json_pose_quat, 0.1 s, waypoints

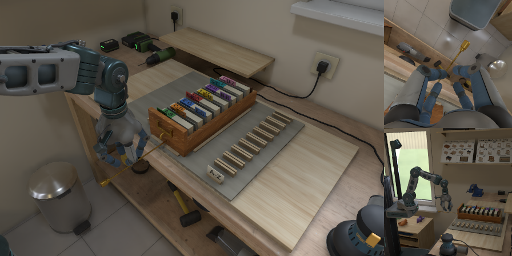R 552 -78 74, 3 1 -100, 35 94 2, 28, tips 0 -16 155, 28 0 159, 0 31 158, -34 0 159. Base. Camera 242 -495 604, 63 42 -65, 56 -83 2
{"arm": {"position": [0.552, -0.078, 0.074], "rotation": [0.014, 0.180, 0.984, 0.005], "gripper": 0.028, "thumb": [0.000, -0.016, 0.155], "index": [0.028, 0.000, 0.159], "middle": [0.000, 0.031, 0.158], "ring": [-0.034, 0.000, 0.159]}, "base": [0.000, 0.000, 0.000]}

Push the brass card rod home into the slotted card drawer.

{"arm": {"position": [0.521, -0.074, 0.075], "rotation": [0.017, 0.252, 0.967, 0.010], "gripper": 0.034, "thumb": [0.000, -0.022, 0.158]}, "base": [0.000, 0.000, 0.001]}
